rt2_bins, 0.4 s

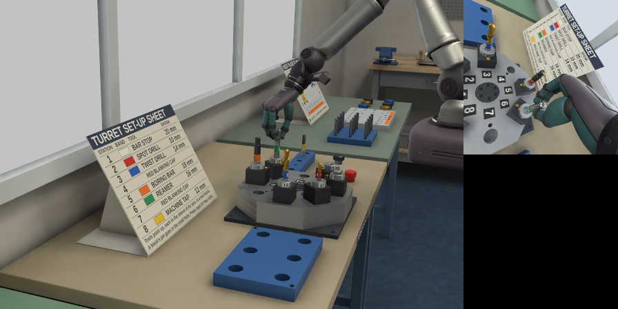R 507 167 189, 0 0 -100, 50 86 0, 8, tips 15 34 124, 24 57 125, 7 57 125, -10 43 56, -22 42 51. Base. Camera -185 1636 590, 48 -83 -27, -86 -50 2

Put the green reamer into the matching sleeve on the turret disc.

0 128 129 125 128 128 128 255 127 128 128 128 128 128 128 128 128 128 128 128 128 128 128 128 128 128
